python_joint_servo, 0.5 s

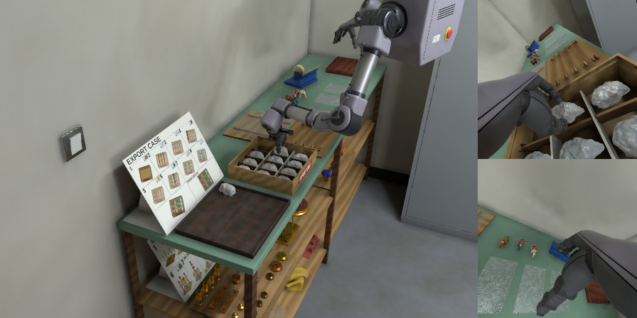R joints -47 140 122 8 -28 133, 507 -299 345, 0 0 -100, 100 0 0, 96, tips 15 -12 123, 26 105 124, 5 106 125, -16 106 122, -40 102 103. L joints -12 31 97 69 -65 -70, 359 328 59, 5 -8 -100, -45 89 -9, 15, tips 14 -26 124, 22 -67 126, 5 -45 63, -12 -42 56, -28 -40 51. Torso joints 670. Base. Camera -817 1705 1081, 62 -59 -51, -69 -72 0
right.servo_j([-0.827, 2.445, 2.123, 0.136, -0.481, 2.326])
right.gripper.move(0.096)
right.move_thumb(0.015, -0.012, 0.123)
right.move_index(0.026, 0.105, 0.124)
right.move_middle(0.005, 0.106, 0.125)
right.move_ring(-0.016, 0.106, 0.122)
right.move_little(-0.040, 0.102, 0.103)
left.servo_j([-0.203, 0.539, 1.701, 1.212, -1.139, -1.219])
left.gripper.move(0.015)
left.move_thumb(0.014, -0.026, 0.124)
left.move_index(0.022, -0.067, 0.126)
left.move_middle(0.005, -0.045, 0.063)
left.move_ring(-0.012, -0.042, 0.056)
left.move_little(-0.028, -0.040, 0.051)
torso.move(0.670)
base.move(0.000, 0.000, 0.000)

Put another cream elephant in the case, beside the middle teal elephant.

right.servo_j([-0.827, 2.444, 2.123, 0.136, -0.481, 2.326])
left.servo_j([-0.201, 0.531, 1.695, 1.204, -1.138, -1.225])
left.gripper.move(0.018)
left.move_thumb(0.014, -0.024, 0.124)
left.move_index(0.022, -0.069, 0.125)
left.move_little(-0.027, -0.040, 0.051)
